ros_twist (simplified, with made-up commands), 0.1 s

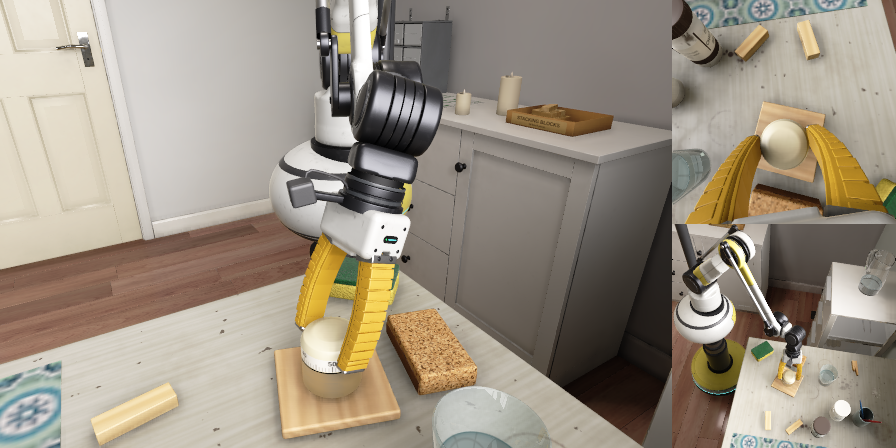R 385 -466 65, -8 -33 -94, -97 25 0, 66. Camera 657 -753 394, -61 68 -42, 75 66 -2

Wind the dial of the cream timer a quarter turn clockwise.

twist: {linear: {x: -0.004, y: 0.000, z: 0.000}, angular: {x: 0.01, y: -0.01, z: -0.73}}
gripper: {position: 0.054}
